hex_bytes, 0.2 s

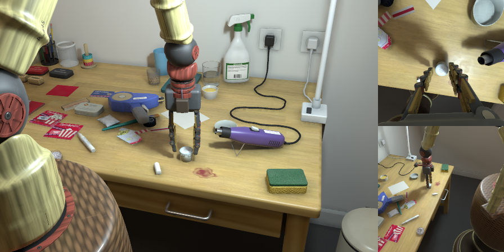R -26 605 907, 0 100 0, 100 0 -6, 46. Camera 655, -1 51 86, 100 3 0

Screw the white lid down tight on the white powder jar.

8037FF7BE7FC80234CC5A
